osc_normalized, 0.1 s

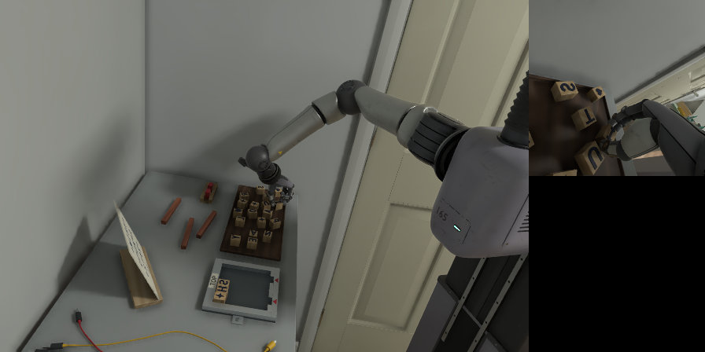R 260 -495 827, -5 -1 -100, -96 -29 5, 22, tips 13 20 105, 20 55 106, 6 55 106, -8 34 55. Base. Camera 681 500 1495, -30 -82 -48, -95 27 14

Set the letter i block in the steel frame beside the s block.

[0.000, 0.000, 0.000, 0.000, 0.000, 0.000, 0.85, 0.002, 0.018, -0.006, 0.000, 0.000, 0.000, -0.003, -0.006, -0.002, 0.000, 0.000, -0.007, 0.000, 0.000, 0.000]
